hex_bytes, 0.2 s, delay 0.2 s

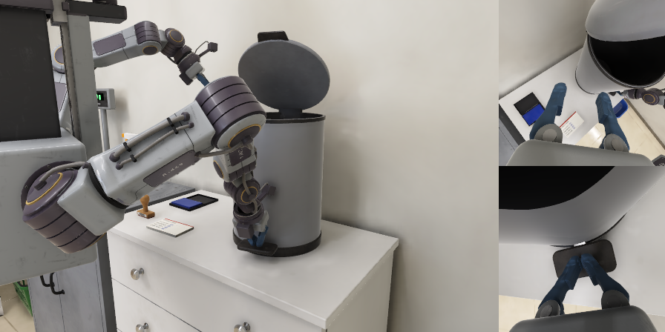R 14 363 790, 18 88 43, 92 0 -39, 0. L -104 13 1042, 64 76 2, 3 0 -100, 45. Base. Camera 420, 0 22 98, 100 1 0

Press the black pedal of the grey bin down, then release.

8107FE7E0800800800FFF8008008008008008005FC800800800
